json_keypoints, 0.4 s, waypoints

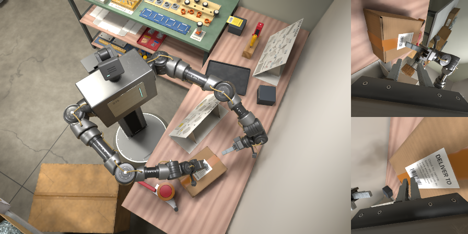R 620 157 920, 21 64 -74, -26 -69 -68, 7. L 638 279 1019, -25 -80 -55, 0 -57 82, 40. Base. Camera 753 -124 2342, -32 22 -92, 60 80 -2
{"right": {"points": [594.3, 79.8, 1008.0, 623.4, 166.4, 929.0, 616.4, 147.4, 910.4]}, "left": {"points": [668.3, 374.6, 1084.7, 638.4, 261.7, 1043.8, 638.3, 296.0, 994.0]}, "base": [0.0, 0.0, 0.000]}

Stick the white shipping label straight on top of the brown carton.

{"right": {"points": [595.3, 10.7, 1089.5, 629.0, 110.3, 1023.1, 612.6, 65.2, 979.1]}, "left": {"points": [667.6, 375.0, 1086.8, 637.5, 262.2, 1045.7, 637.4, 296.5, 996.0]}}
